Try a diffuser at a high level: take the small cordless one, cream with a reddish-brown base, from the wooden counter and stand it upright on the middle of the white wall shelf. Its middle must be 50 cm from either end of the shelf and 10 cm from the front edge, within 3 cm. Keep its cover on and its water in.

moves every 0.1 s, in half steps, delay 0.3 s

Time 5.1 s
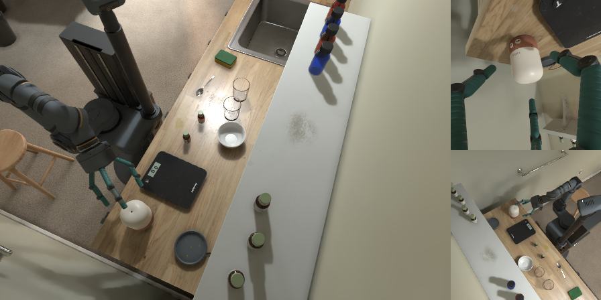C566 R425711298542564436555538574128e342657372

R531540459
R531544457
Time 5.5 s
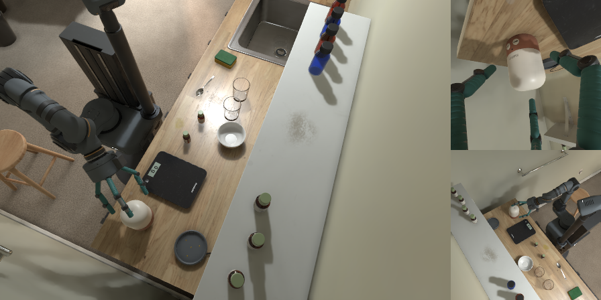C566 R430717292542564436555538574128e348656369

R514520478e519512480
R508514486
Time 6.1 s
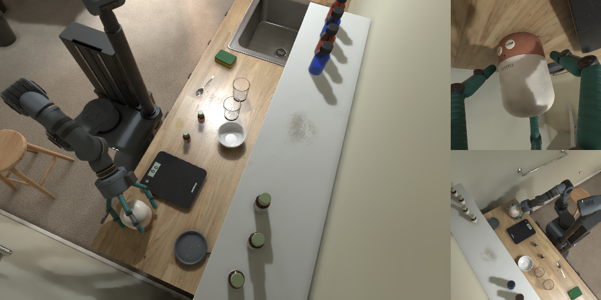C566 R436726282542565436555538574128e360658361

hold
hold
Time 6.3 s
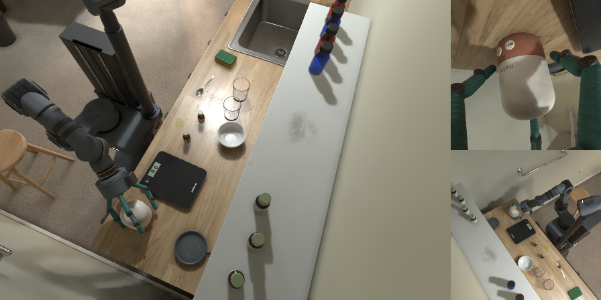C566 R436726282542564436555538574128e360658361

hold
hold
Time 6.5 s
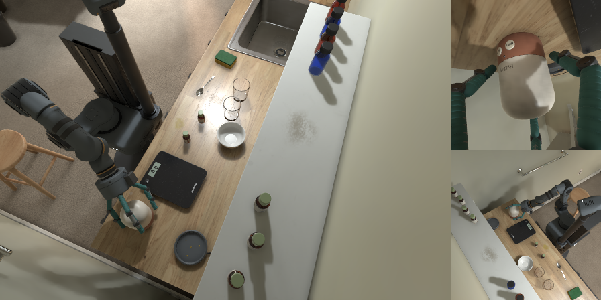C566 R436726282542564436555538574124e360658361

hold
hold
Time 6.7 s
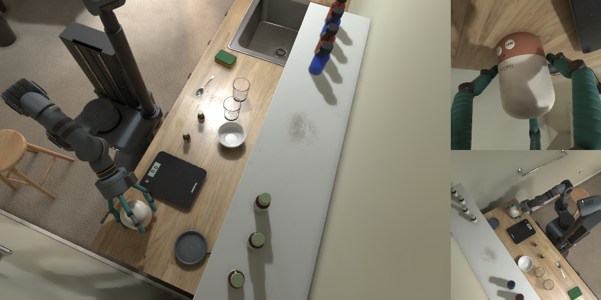C566 R436726282542564436555538574109e360658361

hold
hold
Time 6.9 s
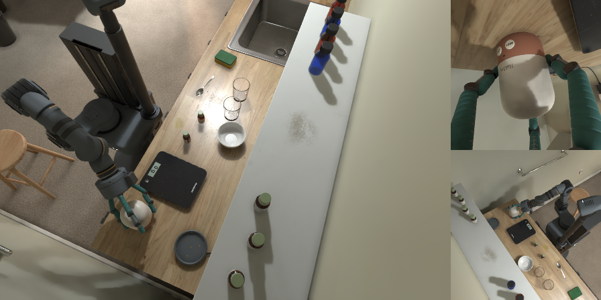C566 R436726282542564436555538574104e360658361

hold
hold
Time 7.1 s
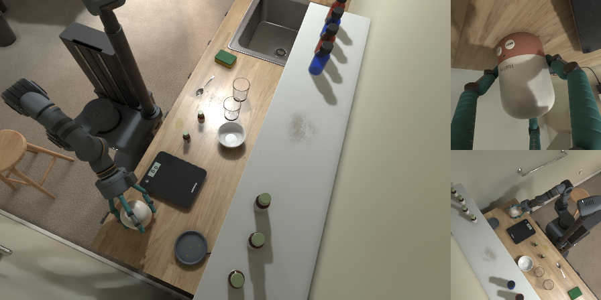C566 R436726282542564436555538574104e360658361

R500494500e500494500
R500488500e500486500
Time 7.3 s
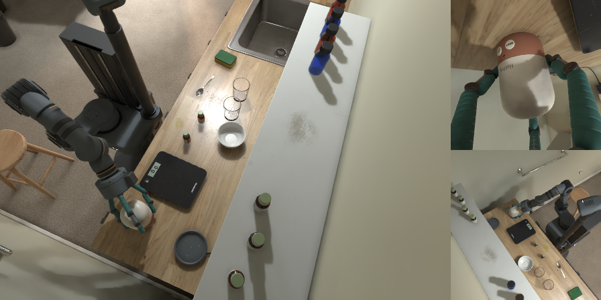C566 R436726282542564436555538574104e360658361

R500478500e500480500
R500472500e500474500
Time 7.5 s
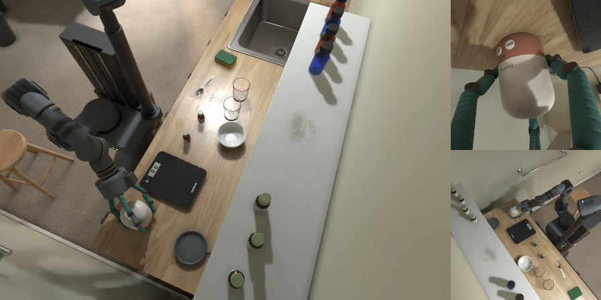C566 R436726282542564436555538574104e360657361

R499466502e499466502
R499460502e497464501
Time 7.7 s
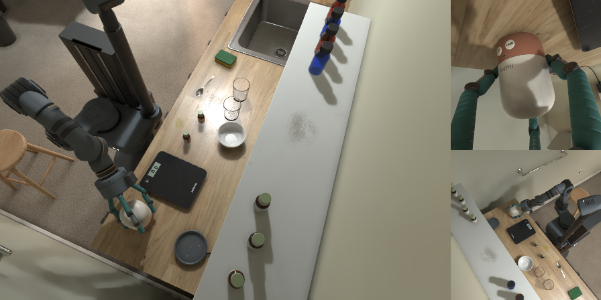C566 R436725282542564436555538574104e360657361

R500456500e497464501
R499450502e497460501
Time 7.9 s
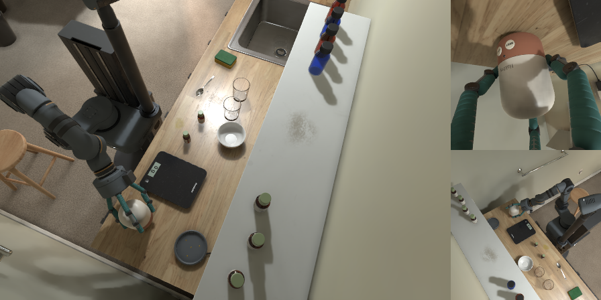C566 R436720282542564436555538574104e360652361

R499454502e497458501
R500458500e500458500
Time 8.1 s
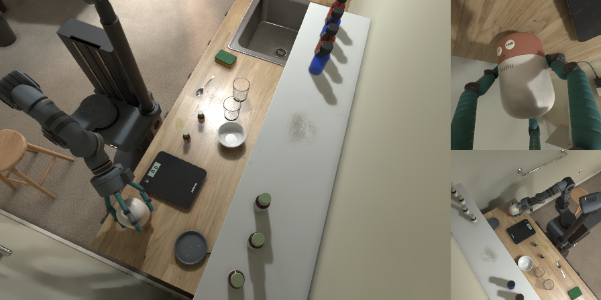C566 R436717282542564436555538574104e360650361

R500458500e500458500
R500456500e499458502
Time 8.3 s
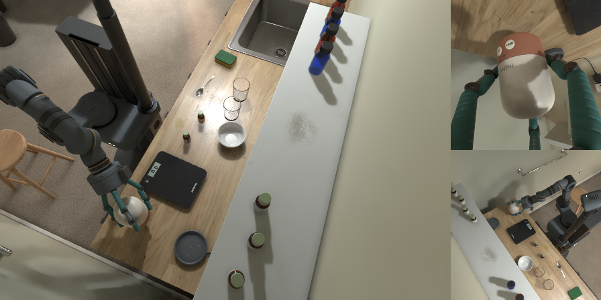C566 R436711282542564436555538574104e360645361

R499460502e500460500
R499462502e500460500
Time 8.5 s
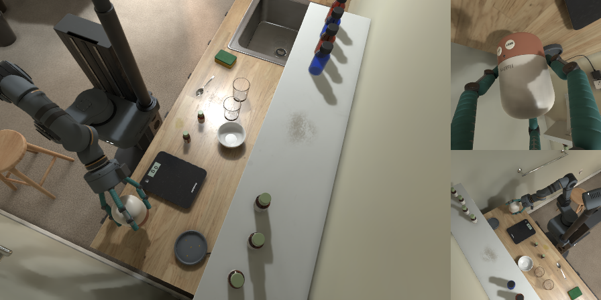C566 R436707282542564436555538574104e360641361

R499458502e500458500
R500456500e500458500
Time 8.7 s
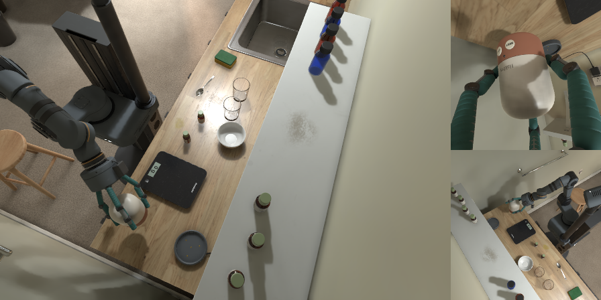C566 R436701282542564436555538574104e360634361

R500456500e500458500
R500458500e500458500
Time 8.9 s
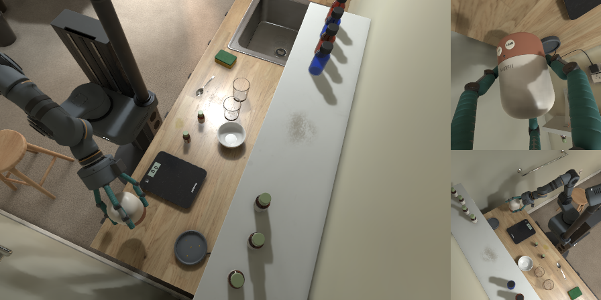C566 R436696282542564436555538574104e360629361

R499458502e500458500
R499458502e500458500
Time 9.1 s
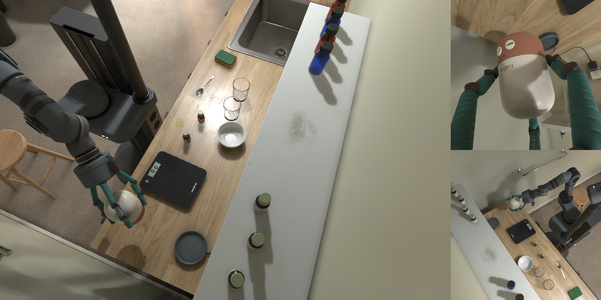C566 R436692282542564436555538574104e360625361

R499456502e500458500
R500458500e500458500
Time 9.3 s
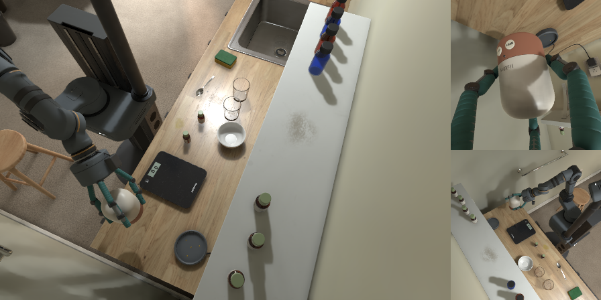C566 R436687282542564436555538574104e360620361

R500456500e500458500
R499458502e500458500
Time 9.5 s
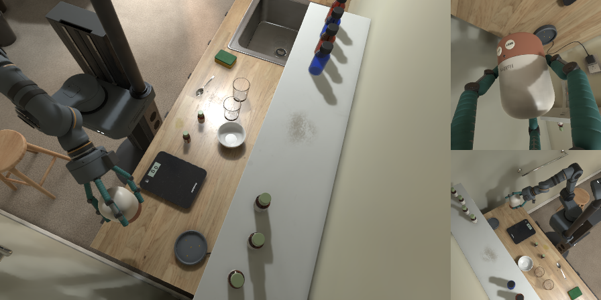C566 R436684282542564436555538574104e360618361

R499456502e499458502
R499456502e499460502
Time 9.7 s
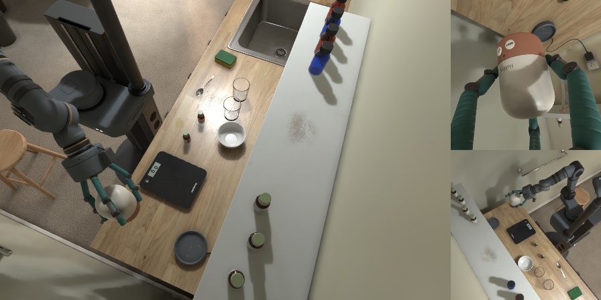C566 R436679282542564436555538574104e360613361

R500462500e500464500
R502468501e500466500
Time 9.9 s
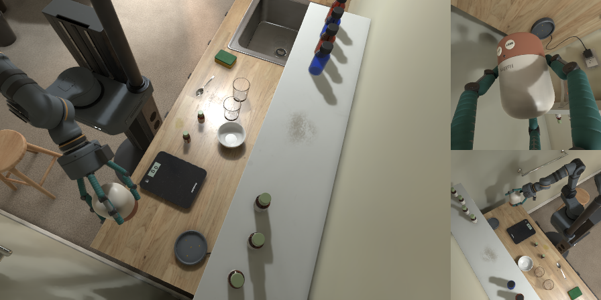C566 R436674282542564436555538574104e360608361

R499466502e500464500
R499460502e500462500
